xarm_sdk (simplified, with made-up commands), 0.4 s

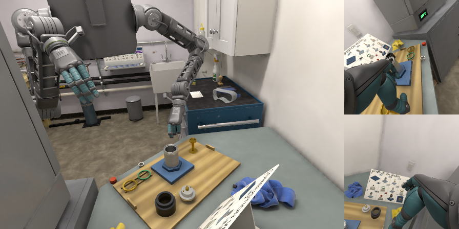R 467 -90 433, 12 31 -94, 99 3 14, 96, tips 15 -12 123, 21 106 124, 4 106 125, -13 107 122. L 307 216 106, 0 -1 -100, -77 64 0, 28, tips 16 -17 106, 16 -77 107, 6 -43 74, -10 -40 66. Base. Camera 1035 -87 589, -84 34 -43, 41 91 -7
right.set_servo_cartesian([466.5, -90.3, 432.7, 171.6, -17.5, 94.2])
right.set_gripper_position(850)
right.move_thumb(15.0, -12.1, 123.1)
right.move_index(21.1, 105.7, 124.2)
right.move_middle(4.0, 106.3, 125.3)
right.move_ring(-12.5, 106.7, 121.6)
left.set_servo_cartesian([307.0, 215.6, 106.3, -179.8, -0.4, -130.1])
left.set_gripper_position(245)
left.move_thumb(16.3, -17.3, 106.5)
left.move_index(16.3, -76.5, 107.4)
left.move_middle(5.9, -43.3, 74.4)
left.move_ring(-9.8, -40.2, 66.1)
base.move(0.0, 0.0, 0.0)

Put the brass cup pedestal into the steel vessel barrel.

right.set_servo_cartesian([466.6, -90.2, 432.7, 171.6, -17.5, 94.2])
right.move_thumb(14.9, -12.0, 123.1)
right.move_index(21.1, 105.6, 124.3)
right.move_ring(-12.6, 106.7, 121.6)
left.set_servo_cartesian([339.5, 263.8, 121.4, -179.8, -0.4, -130.1])
left.set_gripper_position(243)
left.move_thumb(16.5, -17.3, 106.3)
left.move_index(16.4, -76.6, 107.4)
left.move_middle(5.9, -43.3, 74.5)
left.move_ring(-9.7, -40.2, 66.2)
